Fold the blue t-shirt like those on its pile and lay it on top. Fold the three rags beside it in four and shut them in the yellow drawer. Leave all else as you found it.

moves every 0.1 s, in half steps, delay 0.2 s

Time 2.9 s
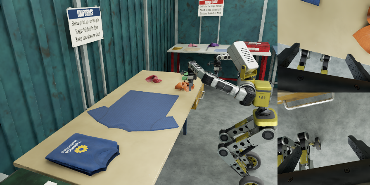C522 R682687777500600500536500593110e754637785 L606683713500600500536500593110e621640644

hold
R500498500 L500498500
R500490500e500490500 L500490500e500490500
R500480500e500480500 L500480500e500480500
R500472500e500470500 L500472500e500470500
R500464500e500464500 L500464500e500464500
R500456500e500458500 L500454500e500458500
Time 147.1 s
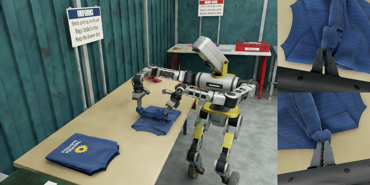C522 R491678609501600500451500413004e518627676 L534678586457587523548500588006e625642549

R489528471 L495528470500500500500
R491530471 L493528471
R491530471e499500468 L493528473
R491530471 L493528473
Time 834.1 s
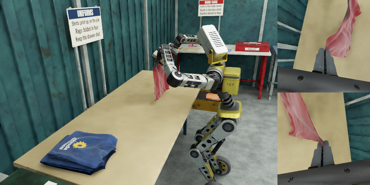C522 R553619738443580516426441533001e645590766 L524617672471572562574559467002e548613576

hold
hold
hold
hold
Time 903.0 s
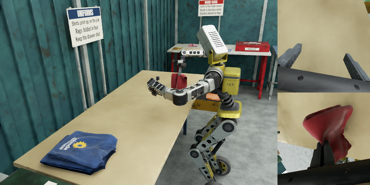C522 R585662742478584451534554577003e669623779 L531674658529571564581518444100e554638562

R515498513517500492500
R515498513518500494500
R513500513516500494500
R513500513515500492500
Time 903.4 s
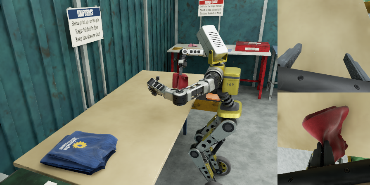C522 R589662745483591461537542583003e668622779 L531674658529571564581518444100e554638562

hold
hold
R502500500
hold
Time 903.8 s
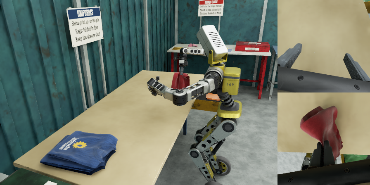C522 R591662747486594469538534586003e668621779 L531674658529571564581518444100e554638562

R500500500
hold
hold
hold
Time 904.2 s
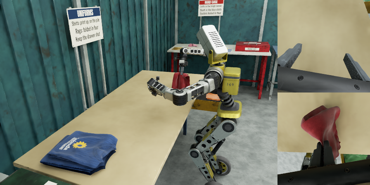C522 R591662747486594469538534586003e668621779 L531674658529571564581518444100e554638562

hold
hold
hold
hold
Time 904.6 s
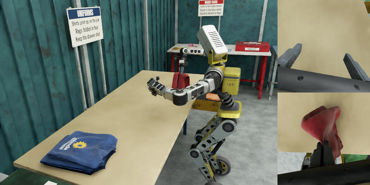C522 R591662747486594469538534586003e668621779 L531674658529571564581518444100e554638562

hold
hold
hold
hold
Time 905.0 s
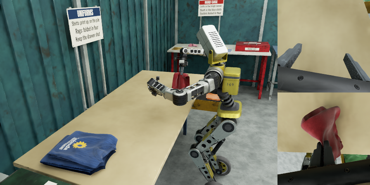C522 R591662747486594469538534586003e668621779 L531674658529571564581518444100e554638562

hold
hold
hold
hold
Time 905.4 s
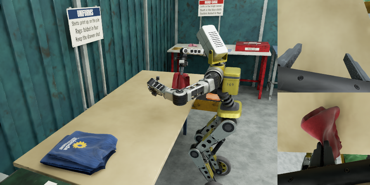C522 R591662747486594469538534586003e668621779 L531674658529571564581518444100e554638562

hold
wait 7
R515496513
R528494523
R535492529
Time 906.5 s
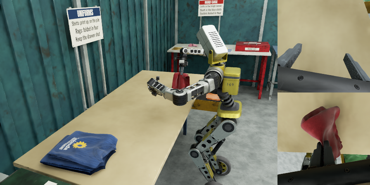C522 R591662747486594469538534586003e669622779 L531674658529571564581518444100e554638562

R533492529
R533492527
R533492527
R535496529
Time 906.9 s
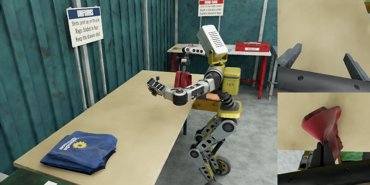C522 R598660753486594469538534586003e677625778 L531674658529571564581518444100e554638562

R537500530
R539500530
R539500530
R537500530
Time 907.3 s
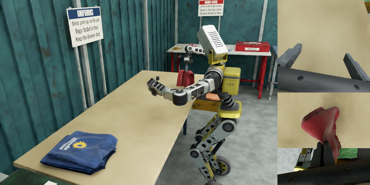C522 R606659759486594469538534586003e684628776 L531674658529571564581518444100e554638562

R537500528
R537500528
R537500530
R537500530
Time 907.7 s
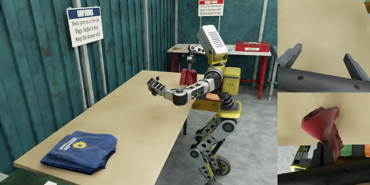C522 R615659765486594469538534586003e690632774 L531674658529571564581518444100e554638562

R539500528
R539500528e519518488
R539500530e515518490
R541502530e519518488
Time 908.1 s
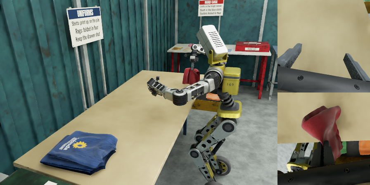C522 R623659772486594469538534586003e696635771 L531674658529571564581518444100e554639562

R545502530
R547502529
R549502529
R549502529e524502483
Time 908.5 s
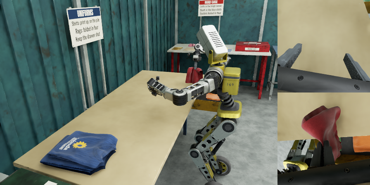C522 R632659778486594469538534586003e700639768 L531674658529571564581518444100e554638562

R549502529e526488483
R549502529e528486481
R547500529e524484483
R547500529e522484484
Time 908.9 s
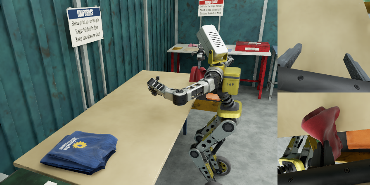C522 R643660784486594468538534586003e706638764 L531674658529571564581518444100e554638562

R547502527e522480484
R547502529e521480484
R549502529e517484486
R549502529e513484491
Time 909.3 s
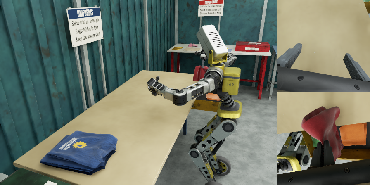C522 R653660791486594469538534586003e710634761 L531674658529571564581518444100e554639562

R547504527e513486491
R546508522e513482485
R544510516e516478482
R543512512e515478484
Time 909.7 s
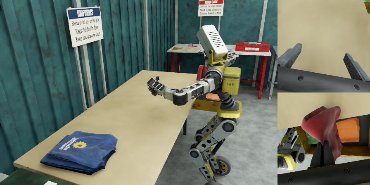C522 R664661797486594468538535586003e713630758 L531674658529571564581518444100e554638562

R541512512e514476482
R544512514e512472483
R544512514e509476487
R543512512e507478489
